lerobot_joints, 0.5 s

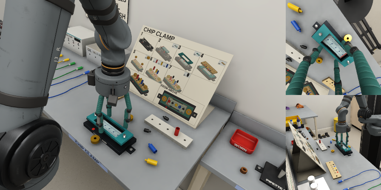R joints 92 -46 21 123 -11 43 -83, 264 -373 46, 0 1 -100, -44 90 1, 78. Torso joints 695. Base. Camera -195 -233 502, 72 -39 -57, -40 -91 10
{"j1.pos": 91.8, "j2.pos": -45.7, "j3.pos": 21.0, "j4.pos": 122.5, "j5.pos": -11.0, "j6.pos": 42.8, "j7.pos": -83.0, "grip.pos": 61, "t1.pos": 694.8, "forward.pos": 0.0, "left.pos": 0.0, "turn_left.pos": 0.0}

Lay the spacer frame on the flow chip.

{"j1.pos": 91.9, "j2.pos": -45.9, "j3.pos": 23.0, "j4.pos": 123.5, "j5.pos": -10.0, "j6.pos": 39.4, "j7.pos": -82.1, "grip.pos": 55, "t1.pos": 694.8, "forward.pos": 0.0, "left.pos": 0.0, "turn_left.pos": 0.0}
